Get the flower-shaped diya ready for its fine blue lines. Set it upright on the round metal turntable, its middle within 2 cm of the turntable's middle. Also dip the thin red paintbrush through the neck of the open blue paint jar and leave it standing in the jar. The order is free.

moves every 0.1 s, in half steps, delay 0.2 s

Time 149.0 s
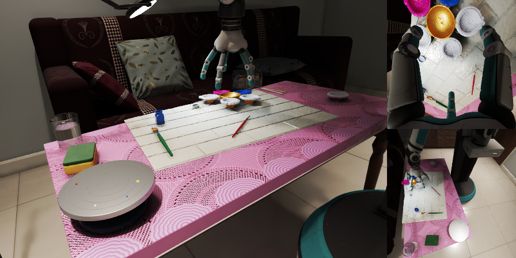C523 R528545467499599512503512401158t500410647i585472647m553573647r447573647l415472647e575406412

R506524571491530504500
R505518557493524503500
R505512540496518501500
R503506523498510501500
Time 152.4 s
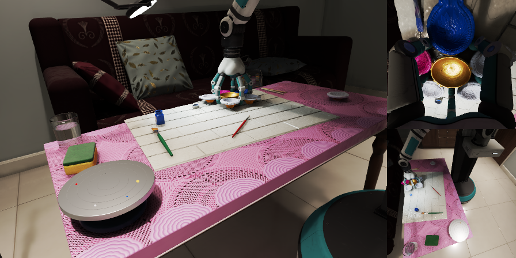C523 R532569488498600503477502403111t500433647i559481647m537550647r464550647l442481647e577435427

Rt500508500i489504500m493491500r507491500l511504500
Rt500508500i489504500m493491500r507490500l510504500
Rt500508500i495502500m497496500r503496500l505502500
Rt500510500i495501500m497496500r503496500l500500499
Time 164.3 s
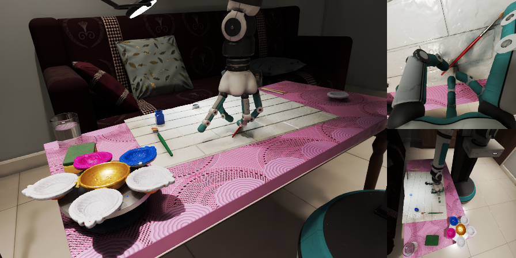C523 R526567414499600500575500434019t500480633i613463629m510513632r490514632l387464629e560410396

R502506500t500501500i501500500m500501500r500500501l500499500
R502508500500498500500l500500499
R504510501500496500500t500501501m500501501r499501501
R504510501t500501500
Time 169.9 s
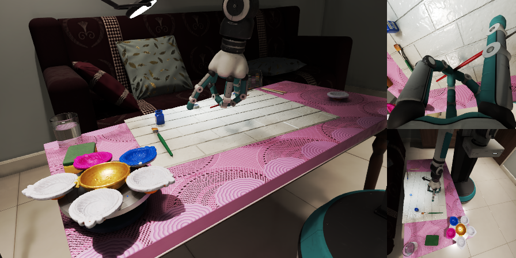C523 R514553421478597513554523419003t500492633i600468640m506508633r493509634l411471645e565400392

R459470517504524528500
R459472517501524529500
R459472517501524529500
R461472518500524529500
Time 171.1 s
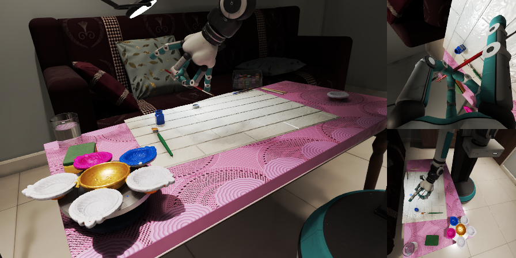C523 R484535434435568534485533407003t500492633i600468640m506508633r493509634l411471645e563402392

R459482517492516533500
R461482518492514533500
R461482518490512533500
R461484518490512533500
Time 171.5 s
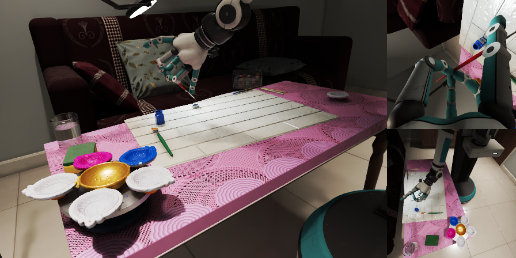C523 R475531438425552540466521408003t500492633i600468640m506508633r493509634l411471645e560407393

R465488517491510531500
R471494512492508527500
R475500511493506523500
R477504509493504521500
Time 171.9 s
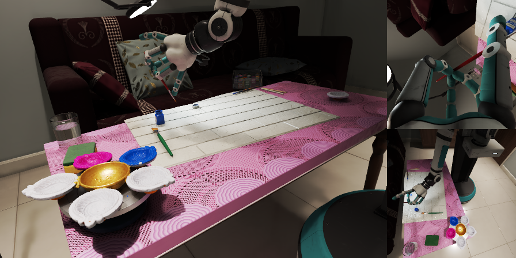C523 R466528442418537543456505410003t500492633i600468640m506508633r493509634l411471645e557414394

R482504508494504517500
R486504507496504516500
R491500504498502510500
R498500501499500504500
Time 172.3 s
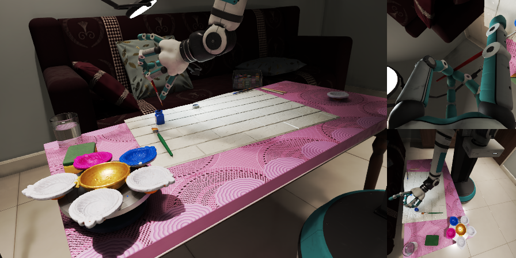C523 R461529444414527544453494412003t500492633i600468640m506508633r493509634l411471645e554422395

hold
hold
R500506502
R497514503502500500500
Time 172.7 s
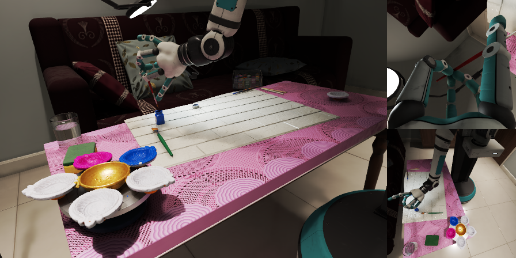C523 R460530444414525544453492412003t500492633i600468640m506508633r493509634l411471645e554423396

R500518502
R502518500
R506522499500502500500
R508524500
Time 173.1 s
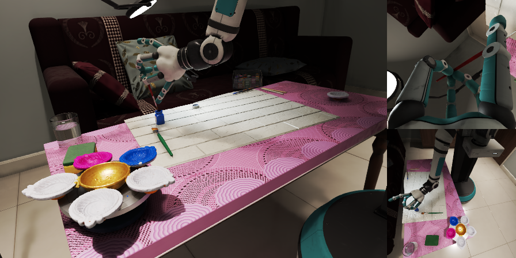C523 R459533445414524544453492412003t500492633i600468640m506508633r493509634l411471645e553427396

R507522497
R507522497
R507520497
R507518497
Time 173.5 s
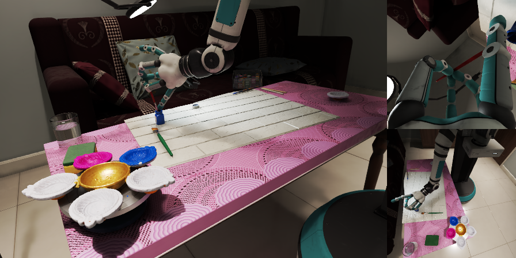C523 R460539445414524545452492413003t500492633i600468640m506508633r493509634l411471645e551431397

R504510499
hold
hold
hold
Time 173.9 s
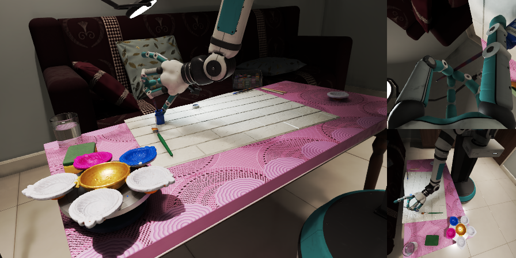C523 R461542444414524545452492413003t500492632i600468640m506508633r493509634l411471645e551434397

hold
hold
Rt500502498m498498498r502498498
Rt500501500m500499500r500499500
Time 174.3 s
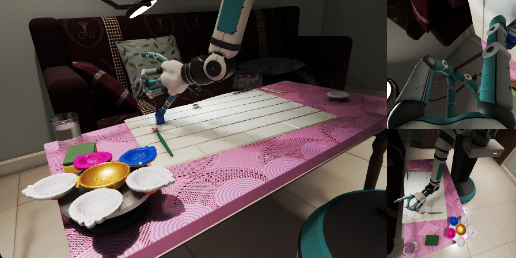C523 R461542444414524545452492413003t500492632i600468640m506508633r493509634l411471645e551434397

Rt500499500m500501500r500501500
Rm501501500r499501500
Rt500498500
Rt500497500i502499498m501502500r499502500l496499498
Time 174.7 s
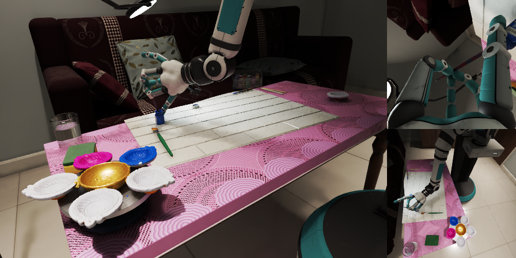C523 R461542444414524545452492413005t500491633i600468640m506508634r493509634l411471645e551434397

Rt500494500i506498495m503504499r498504499l486495492
Rt500492500i505498496m504506499r497505499l485495492
Rt500494500i512496490l483494489
Ri511496491l488496491
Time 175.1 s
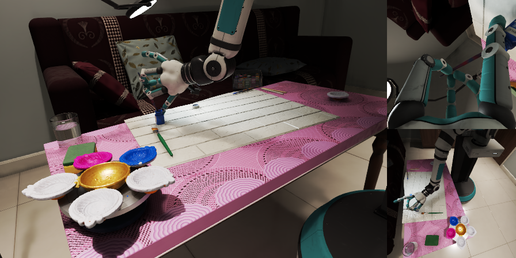C523 R461542444414524545452492413012t500487633i600468640m508511633r491512633l403469641e551434397

Ri508497494r500501500
Rl496499496
R510496494i504499496m499500500
R528490486
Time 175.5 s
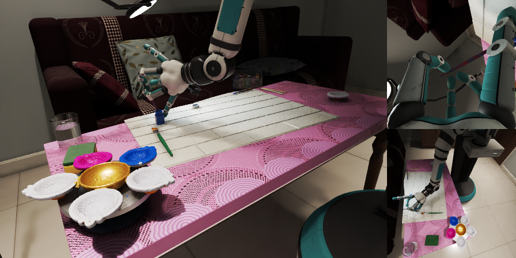C523 R461542444414524545452492413020t500482633i609465633m511515632r489515633l389464631e551434397

R542482479499500498500
R549472474496500493500
R542468477493500486500t500497500m502503500r498502500
R528464486488500479500t500493500m504505500r496505500
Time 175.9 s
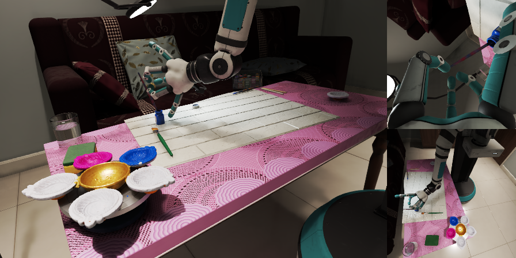C523 R467540441415526545452492413020t500482633i612464629m510515632r489515633l388464630e553426396

R516462491485500474500t500490500m506508500r494508500
R513462495486500472500t500489500m507509500r493509500
R514464493486500472500t500489504m507510504r493510504
R512464494486500472500t500490507m507510508r493510508
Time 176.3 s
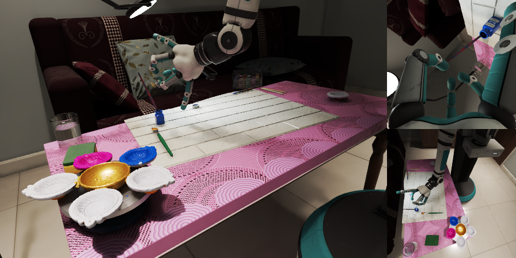C523 R473533438420544542450493413035t500474633i613464629m515520632r485520633l388464629e558410393

R510468494487500476500t500490510m507510511r494509510
R507474496491500484500t500491510m507509511r494509510
R507484497494500488500t500490506m507509506r493509506
Rt500490503m506508503r493509503
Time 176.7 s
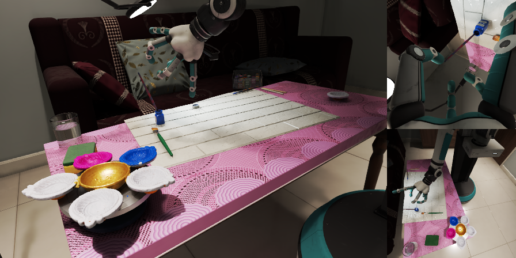C523 R476527437430561537449494414064t500460642i613464629m524533642r477532642l388464629e564399390

R502496499t500489501m506509501r493509501
Rt500491500m505507500r495507500
Rt500493500
Rm502502500
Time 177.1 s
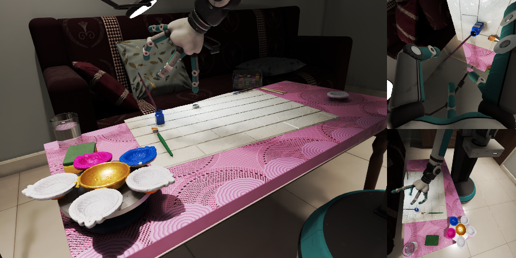C523 R476526436433565536449494414090t500448647i613464629m531543647r469543647l388464629e565398390

Rr499501500
hold
hold
hold
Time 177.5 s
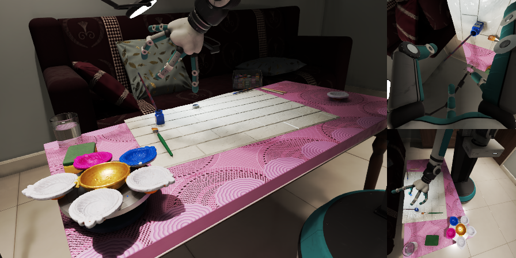C523 R476526436433565536449494414098t500443646i613464629m534546647r467546646l388464629e565398390

hold
hold
hold
hold
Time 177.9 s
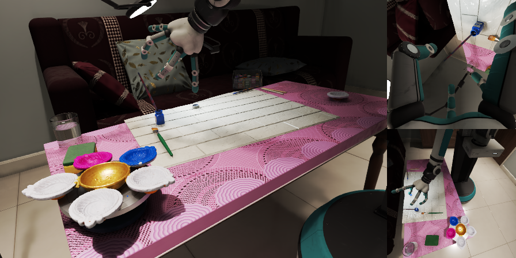C523 R476526436433565536449494414098t500443646i613464629m534546647r467546646l388464629e565398390

hold
hold
hold
hold
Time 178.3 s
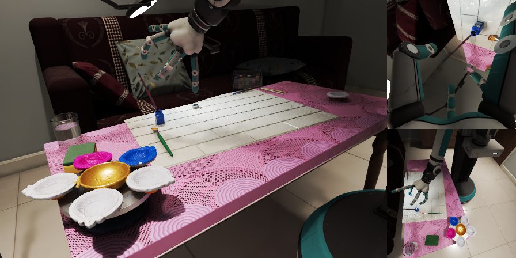C523 R476526436433565536449494414098t500443646i613464629m534546647r467546646l388464629e565398390

hold
hold
hold
hold
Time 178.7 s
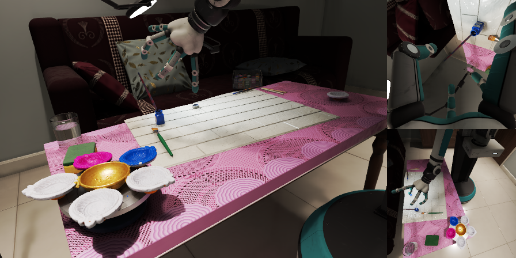C523 R476526436433565536449494414098t500443646i613464629m534546647r467546646l388464629e565398390

done
